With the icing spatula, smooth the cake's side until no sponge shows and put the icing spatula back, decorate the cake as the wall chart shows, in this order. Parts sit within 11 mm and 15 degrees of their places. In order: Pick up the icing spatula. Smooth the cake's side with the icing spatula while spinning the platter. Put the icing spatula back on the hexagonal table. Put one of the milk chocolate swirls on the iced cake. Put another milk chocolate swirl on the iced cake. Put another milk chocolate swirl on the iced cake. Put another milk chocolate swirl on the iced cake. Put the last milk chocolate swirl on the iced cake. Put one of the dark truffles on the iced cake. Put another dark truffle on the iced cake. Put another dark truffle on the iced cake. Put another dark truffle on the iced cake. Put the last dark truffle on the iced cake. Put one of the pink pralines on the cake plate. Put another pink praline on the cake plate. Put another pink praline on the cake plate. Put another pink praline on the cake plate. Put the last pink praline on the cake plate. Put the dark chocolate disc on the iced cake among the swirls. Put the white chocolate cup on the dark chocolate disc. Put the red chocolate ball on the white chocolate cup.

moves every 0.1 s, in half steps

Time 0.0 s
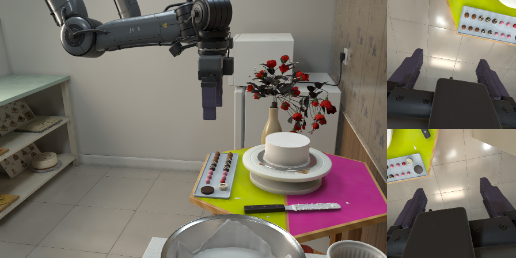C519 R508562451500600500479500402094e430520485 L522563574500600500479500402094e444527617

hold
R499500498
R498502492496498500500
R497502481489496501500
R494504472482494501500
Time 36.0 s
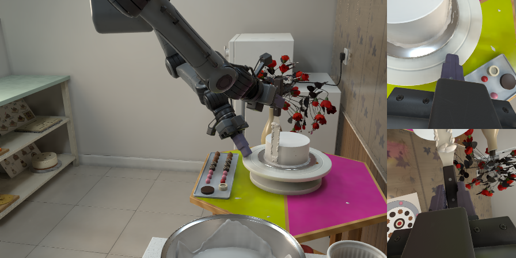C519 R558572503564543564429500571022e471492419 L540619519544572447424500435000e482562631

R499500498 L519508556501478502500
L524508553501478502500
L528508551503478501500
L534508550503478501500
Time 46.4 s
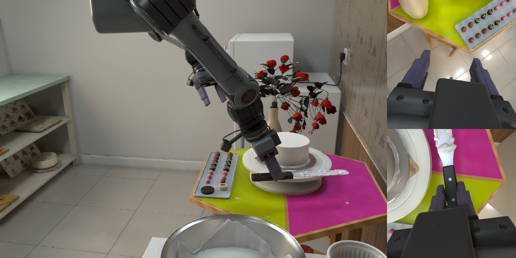C519 R553615470544590502506500400022e485501424 L519596593535579449417500444071e458530696

R506570494
R505576497
R504572498e530538525
R501556497
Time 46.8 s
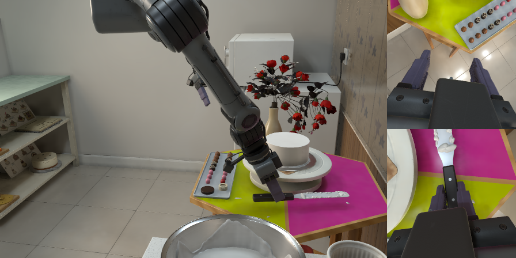C519 R554632469543590503505501400022e491510430 L519596593535579449417500444071e458530696

R502536499
R499522498
R500510500
hold
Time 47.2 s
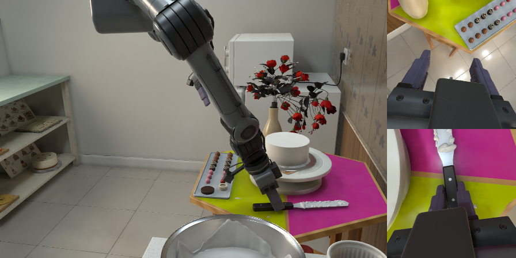C519 R554637469543590503505500400022e493513432 L519596593535578449417500444071e458530696

R499502498
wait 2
R500504500500502500510
R500504500500502500508
R500504500500500500500
hold
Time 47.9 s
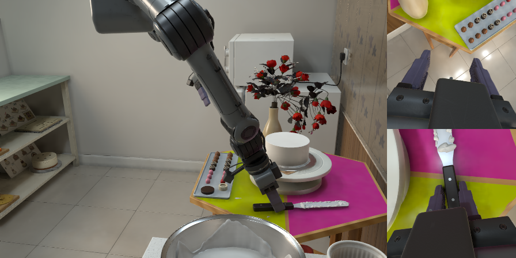C519 R554638469543590502505500400032e493513432 L519596593535578449417500444071e458530696

R500500500
hold
R491484500
R479456500
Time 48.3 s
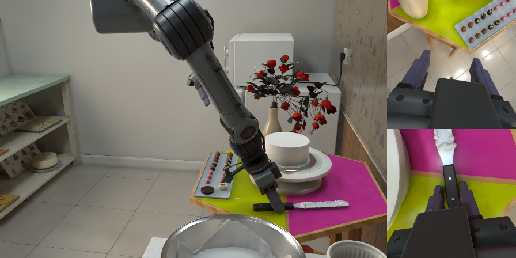C519 R553636469543590503505501400030e492513431 L519596594535578449417500444071e458530696

R473438501498498501500
R474438510499492503500
R473444526497484504500
R469448544494476506500
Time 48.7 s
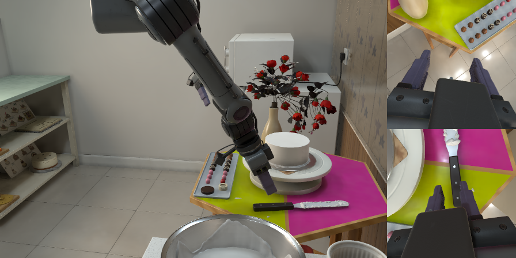C519 R547623472542591504511499401030e486504425 L519596593535578449417500444071e458530696

R469456560491468509500
R471466568492466511500e522490506
R473476576492466511500
R476482581491466509500
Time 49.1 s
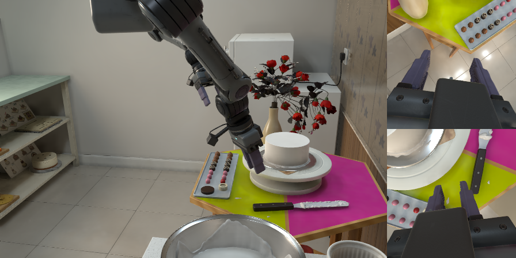C519 R540615486534594508536495407030e489502426 L519596593535578449417500444071e458530696

R477488583492466511500
R482492583492466511500
R486496583491466509500
R484500584491466509500e574522555
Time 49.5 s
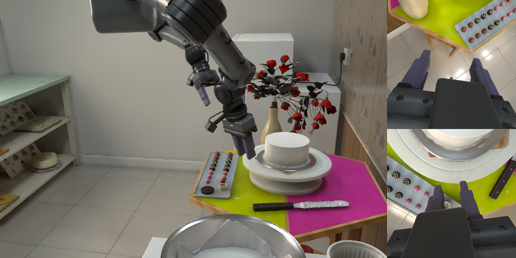C519 R536613505525597509559493420030e501507434 L519596593535578449417500444071e458530696

R484504584492468511500e577522565
R486506583492468511500e573524572
R486508583491466509500
R488510582491466509500
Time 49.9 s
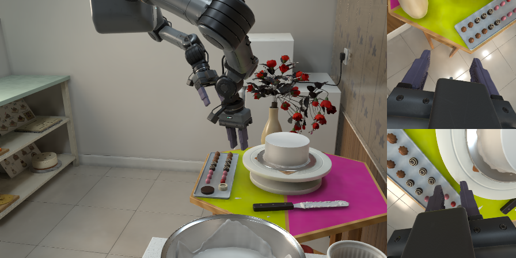C519 R533614523515599508578493438030e517513450 L519596593535578449417500444071e458530696

R491514583491466509500
R490516581492466511500
R490520581492468511500e545518599
R490524578491468509500e539516604
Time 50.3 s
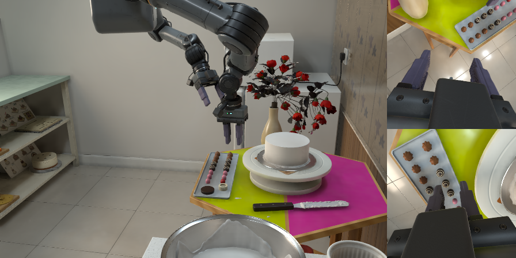C519 R530618541505600505592497461030e528518470 L519596593535578449417500444071e458530696

R493528575493470508500
R494532567495474507500
R495536553496484505500
R498540538498494501500
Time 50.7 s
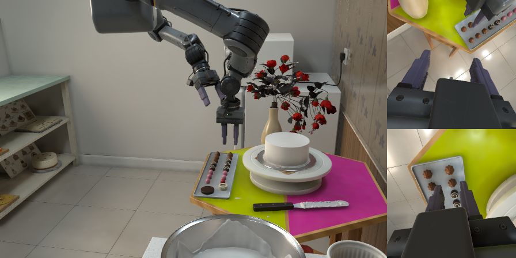C519 R529625556500600501598500479030e532523490 L519596594535579449417500444071e458530696

R497534520
hold
hold
R503500501
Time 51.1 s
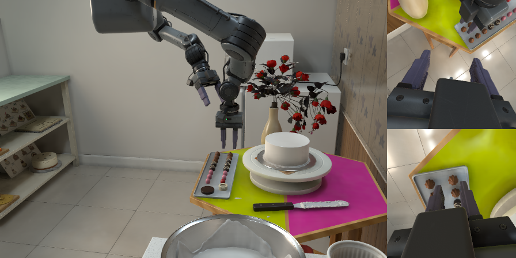C519 R529629559500600500598500479030e531525493 L519596593535578449417500444071e458530696

R501500502
R501514502500500500497
R505538504
R505542504
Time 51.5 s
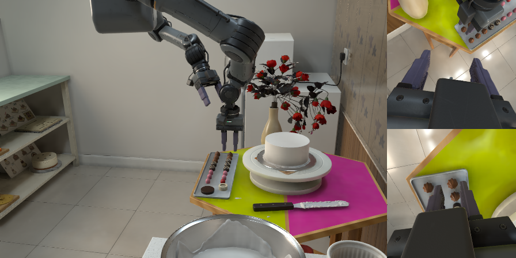C519 R529633559500600500598500479030e530527494 L519596593535578449417500444071e458530696

R504524503
R502508499
hold
hold
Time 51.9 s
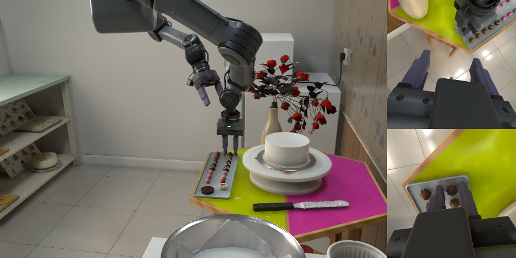C519 R530636560500600500598500479027e529529495 L519596593535578449417500444071e458530696

R500500500499500498497
hold
R500500500500500500497
hold
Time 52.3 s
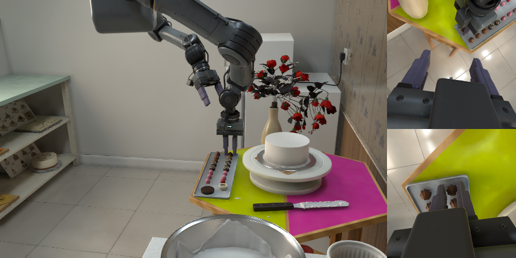C519 R530636560500600500598500479021e529529496 L519596593535578449417500444071e458530696

R500500500500500500497
R500488500
R500464500500500500497e513478495
R507444492
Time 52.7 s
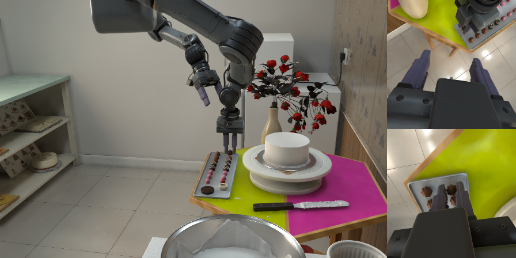C519 R530633560500600500598500479019e530526495 L519596593535578449417500444071e458530696

R516432480498500501497
R530428463
R546428450
R553432439
